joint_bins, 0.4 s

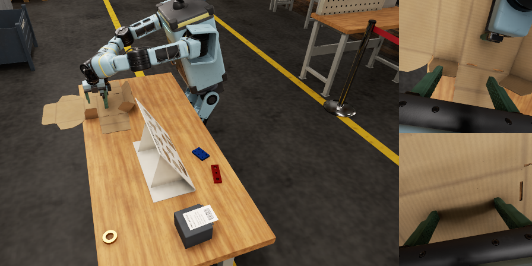R joints 90 1 -101 56 -98 72 -123, 534 -4 815, 1 0 -100, 0 -100 0, 103. L joints 108 21 -111 68 105 -68 -47, 574 135 918, -3 -10 -99, -100 1 2, 82. Torso joints 480. Base. Camera 532 1650 1810, -28 -74 -62, -94 33 3

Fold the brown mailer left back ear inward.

129 129 128 130 128 129 130 241 113 101 121 74 114 132 110 241 127 128 128 128
